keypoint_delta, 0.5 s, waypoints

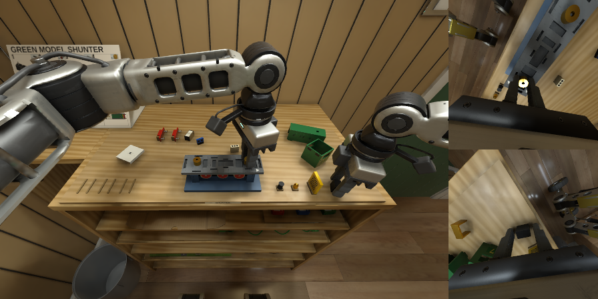R 289 364 237, 0 100 0, -35 0 -94, 40. L 58 301 268, 0 100 0, -32 0 95, 18. Base. Head 0 45. Camera 395, 0 71 71, 100 0 0

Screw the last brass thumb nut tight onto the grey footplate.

R500500500 L500500500486500510514500490 B500500500
